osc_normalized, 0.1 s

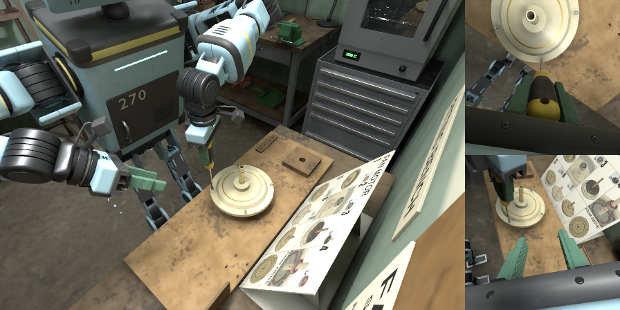R 446 -202 289, 34 70 -63, 93 -15 34, 46. L 414 -28 216, 1 1 -100, 45 -90 -1, 32. Base. Camera 807 -335 694, -50 51 -69, 73 69 -2

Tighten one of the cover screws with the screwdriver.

[0.000, 0.000, 0.000, 0.000, 0.000, 0.000, 0.16, -0.003, -0.004, 0.000, 0.001, -0.005, -0.354, 0.99, 0.000, 0.000, 0.000]
